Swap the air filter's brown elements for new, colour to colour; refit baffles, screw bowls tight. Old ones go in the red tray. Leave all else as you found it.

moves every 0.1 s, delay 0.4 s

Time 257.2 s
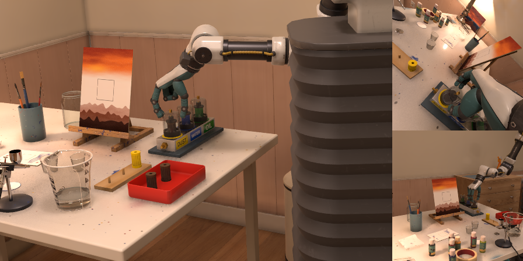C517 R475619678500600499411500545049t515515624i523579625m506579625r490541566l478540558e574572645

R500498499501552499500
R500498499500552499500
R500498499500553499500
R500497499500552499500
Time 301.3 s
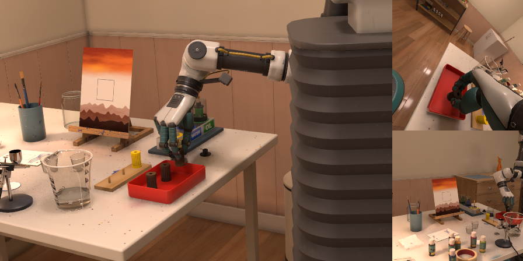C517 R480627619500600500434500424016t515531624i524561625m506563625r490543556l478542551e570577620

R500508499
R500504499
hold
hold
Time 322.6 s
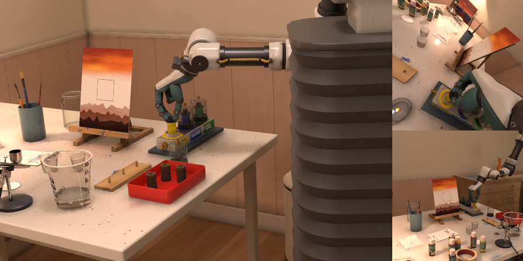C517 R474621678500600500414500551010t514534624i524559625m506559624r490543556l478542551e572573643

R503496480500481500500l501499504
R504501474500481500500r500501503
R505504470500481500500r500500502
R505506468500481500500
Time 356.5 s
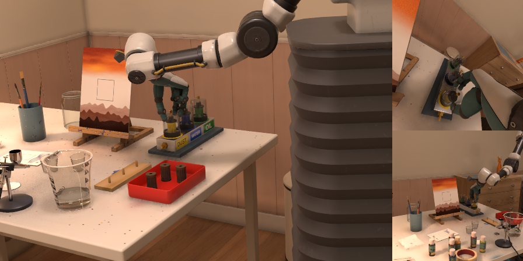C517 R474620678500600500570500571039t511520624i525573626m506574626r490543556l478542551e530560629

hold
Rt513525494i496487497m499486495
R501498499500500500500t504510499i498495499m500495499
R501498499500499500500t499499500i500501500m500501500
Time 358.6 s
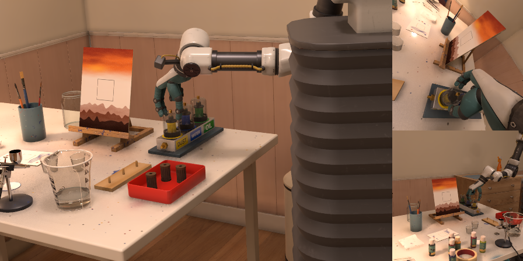C517 R474620678501600500431500572049t515515624i523579625m506579626r490540566l478540559e568574637

R501499499500502500500
R500499499500504500500t500505500i500495500m500494500
R500499499500507499500i500498500m500498500
R500499499500509499500t502516498i499493499m499493498r500500498l500500498
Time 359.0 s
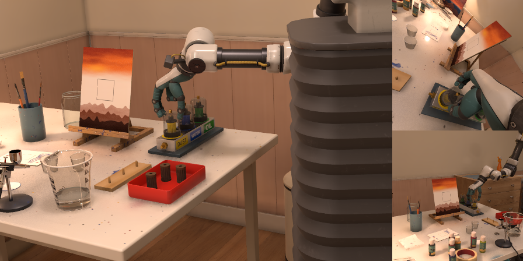C517 R474620678500600500423500564049t515515624i523579625m506579626r490540566l479539559e570573640

R501499499500512500500t503527493i499487497m499487495r500500497
R501499499500515500500t505531491i499485497m499485495r500500497l501500497
R501499500500516500500t506532490i498484496m499482494r500500497
R501498500500517500500t507531491r500500497l501501498
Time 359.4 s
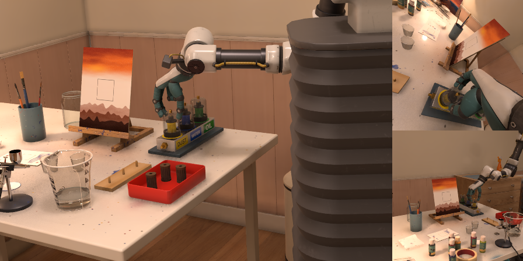C517 R474620678500600500428500570043t514517624i524575626m507575626r490540566l479539559e569574638

R501498500501518500500t509531491r500500497l500500498
R501499500501519499500t512531491r500500497l500500498
R502498500500515499500
R502498500500510500500t518531491r500501497l500501498
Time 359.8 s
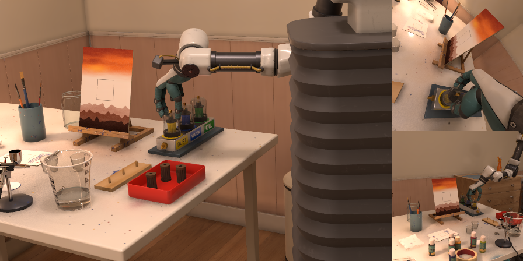C517 R474620678500600499442500581039t511520624i525573625m506575625r490540563l479539556e566574635

R501498499500499500500
Rt521532490l500501498
hold
Rt520532490i496485496r499501499l500501499
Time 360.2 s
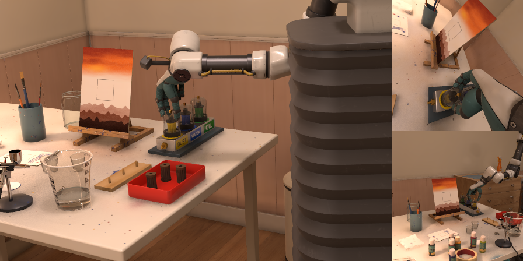C517 R473620678500600500461500592037t505521623i526571625m506575625r490540559l479539554e561574631

hold
Rt516525494i497489498m499486496
R501498499501501500500t505509499i499496499m500495499r501500500
R501498499501500500500t499499500i500501500m500501500r501499501l500499500
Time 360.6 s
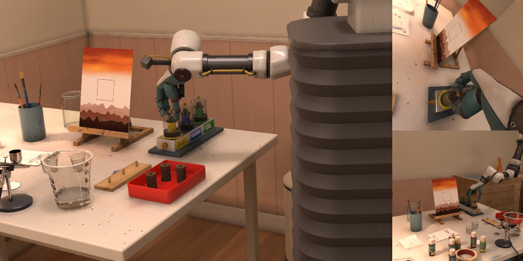C517 R474620678500600500459500591038t508521624i526572625m506575625r490541557l478541551e561574632

R501498499500501500500t499497500i500503500m500503500
R501496500500502500500t500495500i500505500m500504500
R501489499500499500500t504493500i499507500m500506500r499500503l501499503
R500480499500494500500t506496500i498506500m500503500r500499504
R500475499500491500500i498502500m500500499l501499506
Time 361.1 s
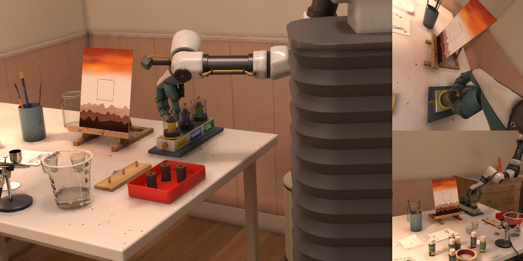C517 R474620678500600500458500591041t507519624i526573625m506576626r491541557l478541551e562574631

R500472499500491500500t504501500r500500505
R502468497500491500500m500498500
R504463495500491500500r499501503l500500502
R509459491500491500500r500500502l500500502
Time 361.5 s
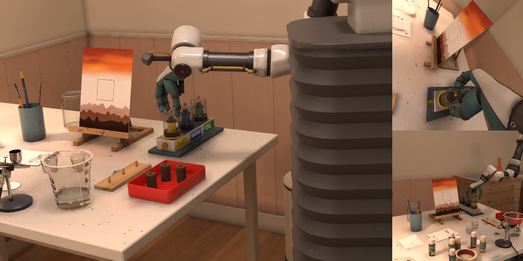C517 R474616678500600500455500590053t511513624i525580625m506582626r490540560l479540554e562574632

R514459487500490500500
R516467485500490500500r500500501
R515478486500491499500
R509489491
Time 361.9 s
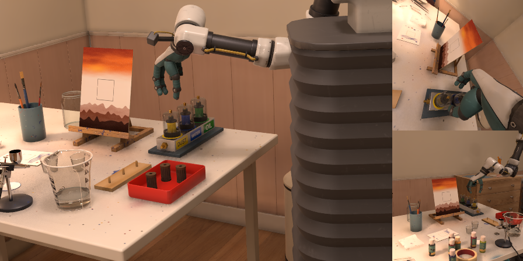C517 R475600677500600500442500582051t515514624i524580625m506579625r490540565l479539559e565573637

hold
R499499499500500500500
R499499499
hold
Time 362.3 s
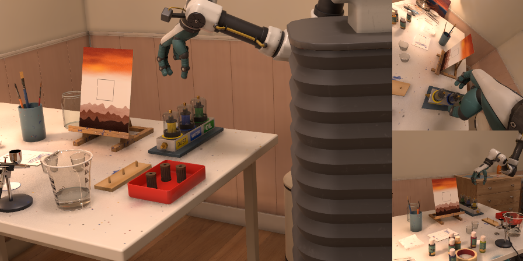C517 R481589671500600501432500573051t515514624i524580625m506579625r490540566l479539560e569573639

hold
hold
hold
hold
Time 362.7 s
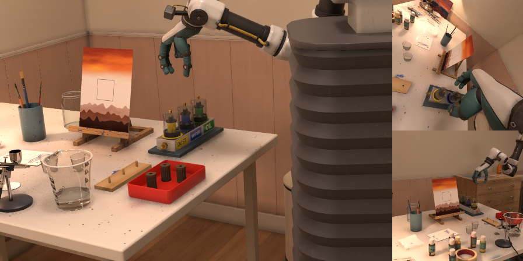C517 R481588671500600500432500573051t515514624i524580625m506579625r490540566l479539560e569573639

hold
hold
hold
hold
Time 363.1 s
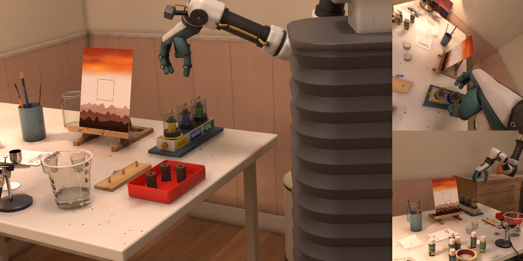C517 R481588671500600500432500573051t515514624i524580625m506579625r490540566l479539560e569574639

hold
hold
hold
hold
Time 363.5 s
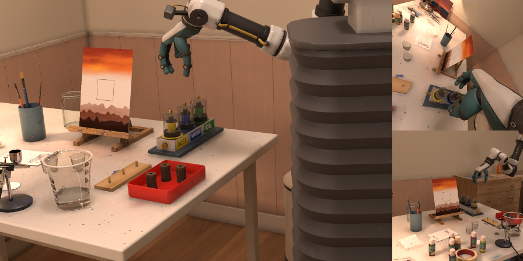C517 R481588671500600500432500573051t515514624i524580625m506579625r490540566l479539560e569574639

done
